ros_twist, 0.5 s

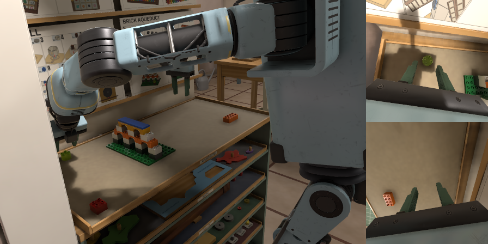R 562 -139 931, 0 0 -100, 100 8 0, 47. L 657 364 875, 55 -14 -82, -24 -97 1, 47. Base. Camera -200 833 1305, 57 -73 -38, -80 -60 -5

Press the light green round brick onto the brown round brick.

right_twist: {linear: {x: 0.000, y: 0.000, z: 0.000}, angular: {x: 0.00, y: 0.00, z: 0.00}}
right_gripper: {position: 0.047}
left_twist: {linear: {x: 0.017, y: -0.007, z: -0.021}, angular: {x: 0.00, y: 0.00, z: 0.00}}
left_gripper: {position: 0.047}
cmd_vel: {linear: {x: 0.000, y: 0.000}, angular: {z: 0.000}}
